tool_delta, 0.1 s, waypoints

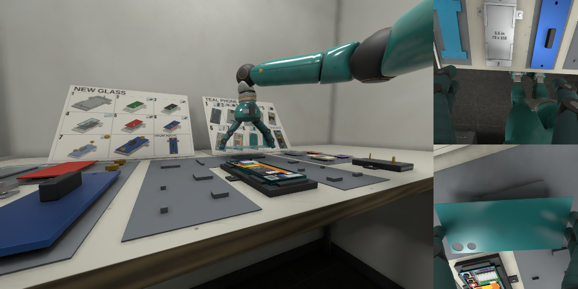R 106 48 494, 2 100 1, 99 -2 16, 126, tips 0 -89 137, 12 86 139, -12 86 139. L -302 -124 85, 0 100 0, 93 0 36, 126, tips 0 75 145, 12 -74 147, -12 -74 147. Base. Camera 90, 0 8 100, 100 0 0

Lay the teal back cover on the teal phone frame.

R438485496501499552500t500507504i500495503m500495502 L500500500 B500500500
